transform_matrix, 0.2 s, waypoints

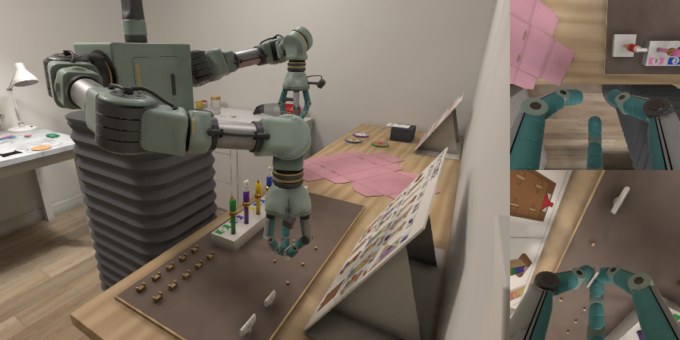R 590 -126 882, 2 0 -100, -100 1 -2, 1, tips 0 -11 146, 6 5 144, -5 5 145. L 365 348 1058, 0 0 -100, 50 -86 0, 35, tips 0 26 147, 22 -13 146, -22 -13 146. Base. Camera 846 -640 1274, -51 78 -35, 84 54 0
right matrix: -0.010 -1.000 0.017 0.590 -1.000 0.010 -0.001 -0.126 0.001 -0.017 -1.000 0.882; gripper: 0.001; thumb: 0.000 -0.011 0.146; index: 0.006 0.005 0.144; middle: -0.005 0.005 0.145
left matrix: 0.864 0.504 0.001 0.365 0.504 -0.864 -0.004 0.348 -0.001 0.004 -1.000 1.058; gripper: 0.035; thumb: 0.000 0.026 0.147; index: 0.022 -0.013 0.146; middle: -0.022 -0.013 0.146
base: 0.000 0.000 0.000

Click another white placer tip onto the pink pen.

right matrix: -0.002 -1.000 0.024 0.560 -1.000 0.002 -0.003 -0.078 0.003 -0.024 -1.000 0.920; gripper: 0.012; thumb: 0.000 0.009 0.135; index: -0.013 -0.008 0.129; middle: 0.016 -0.010 0.127
left matrix: 0.864 0.504 0.001 0.364 0.504 -0.864 -0.004 0.349 -0.001 0.004 -1.000 1.058; middle: -0.022 -0.012 0.147
